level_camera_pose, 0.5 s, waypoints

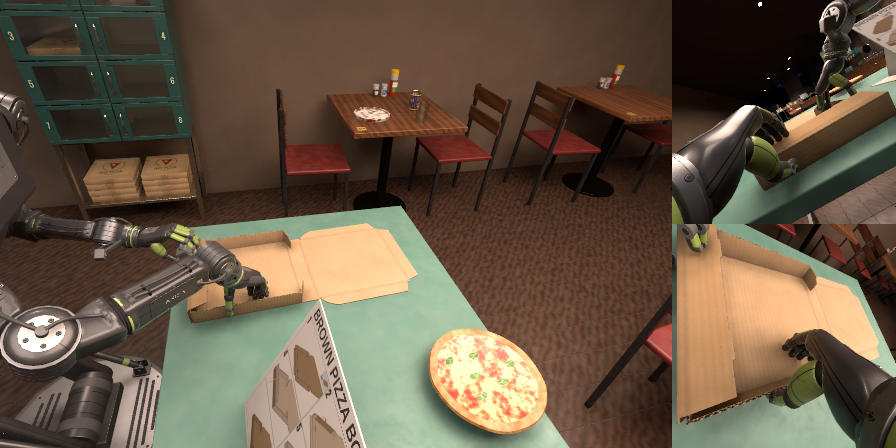R -207 719 649, -7 99 -12, 41 14 90, 67, tips 17 12 125, 22 96 125, 4 91 125, -12 94 121, -28 95 107. L -377 693 789, 74 66 -11, -67 74 -8, 37, tips 15 -21 124, 21 -73 125, 4 -74 126, -12 -73 121, -27 -75 109. Base. Camera 742, 2 58 81, 100 -4 0
R448680412493599488541514590067t500500500i500500500m500500500r500500500l500500500 L406673447574566489433574492037t500500500i500500500m500500500r500500500l500500500 B500500500

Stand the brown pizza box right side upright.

R447683412490598486540517590049t502514500i500503500m501509501 L406674448574567489432573491036m500504499
